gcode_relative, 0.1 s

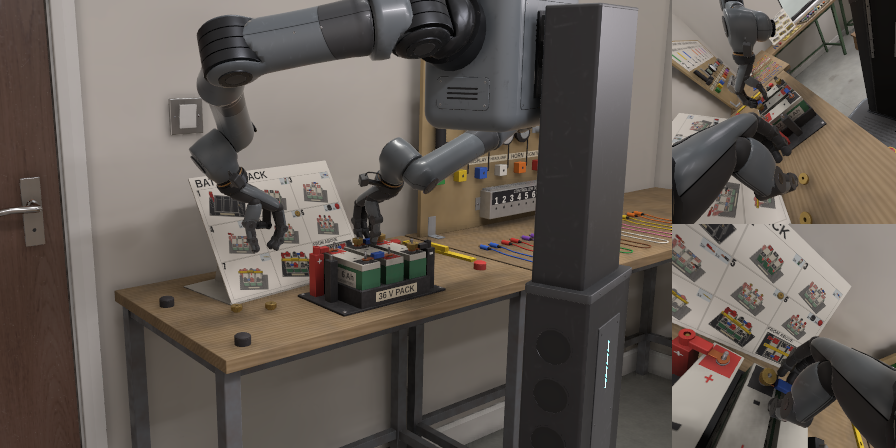R 438 -145 124, 0 -1 -100, 91 -42 0, 34, tips 19 23 123, 26 73 124, 6 73 124, -15 78 122. L 492 149 156, 0 0 -100, 27 96 0, 25, tips 16 -26 124, 25 -68 124, 6 -67 124, -13 -40 67. Base. Camera -562 1270 538, 60 -77 -22, -79 -61 0

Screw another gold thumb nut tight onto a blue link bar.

T1 G91 G1 X-7.1 Y-13.4 Z0.0 A0.0 B0.0 C0.0 S35.5
T2 G91 G1 X-0.1 Y-0.6 Z-0.2 A0.0 B0.0 C0.0 S25.4
M100 (base) 0.1 0.0 0.1
